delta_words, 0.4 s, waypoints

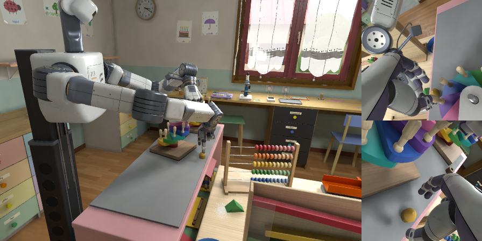R 110 455 970, 0 100 0, -4 0 100, 67, tips 15 6 124, 24 88 126, 6 88 126, -10 41 66, -21 39 60. L 45 311 1014, 1 100 0, -21 0 98, 21, tips 15 -29 124, 24 -65 125, 6 -65 125, -10 -40 66, -21 -39 59. Base. Camera 1322, 0 32 95, 100 -1 0

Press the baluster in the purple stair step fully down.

R right 2 down 1 tipaway 0 close 1t500500500i500500500m500500500r500500500l500500500 L right 1 down 16 away 1 tipaway 0 close 1t500501500i500500500m500499500r500500499l500500500 B500500500
